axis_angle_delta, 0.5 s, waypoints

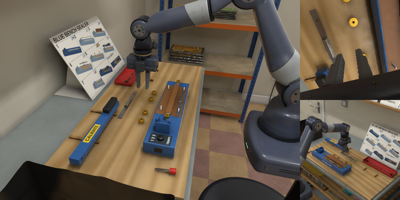R 594 5 974, -1 0 -100, -100 -1 1, 24. Base. Camera 380 759 1408, 20 -82 -54, -97 -25 2

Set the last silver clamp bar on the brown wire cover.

position: 6.4 0.3 -1.9; rotation: 0.09 -1.00 0.00 0.4
base: 0.0 0.0 0.0
